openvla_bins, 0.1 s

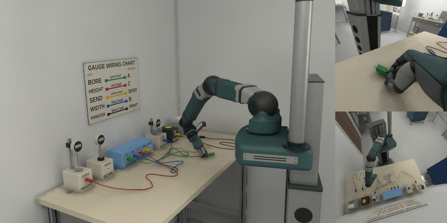R 216 249 1764, 55 83 11, -13 22 -97, 0, tips 18 36 105, 20 50 106, 7 44 71. Base. Camera 626, -3 -98 -22

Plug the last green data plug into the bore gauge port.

128 122 127 128 128 128 0 128 127 129 127 129 129 128 128 128 128 128 128
